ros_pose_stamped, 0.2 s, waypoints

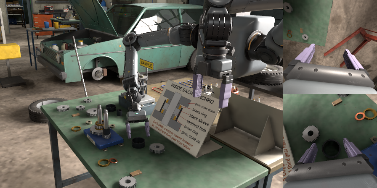R 412 -168 61, 23 60 -77, 93 -35 0, 86. L 500 343 446, 0 0 -100, 0 100 0, 94. Base. Camera 1099 861 732, -53 -78 -34, -83 56 1
right_pose: {position: {x: 0.4117, y: -0.1677, z: 0.0609}, orientation: {x: -0.774, y: -0.535, z: -0.279, w: 0.192}}
right_gripper: {position: 0.0864}
left_pose: {position: {x: 0.4997, y: 0.3431, z: 0.4462}, orientation: {x: 0.000, y: 1.000, z: 0.000, w: 0.000}}
left_gripper: {position: 0.0940}
base: {forward: 0.0000, left: 0.0000, turn_left: 0.000}

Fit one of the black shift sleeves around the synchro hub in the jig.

right_pose: {position: {x: 0.4120, y: -0.1699, z: 0.0479}, orientation: {x: -0.774, y: -0.534, z: -0.279, w: 0.192}}
base: {forward: 0.0001, left: 0.0001, turn_left: 0.000}
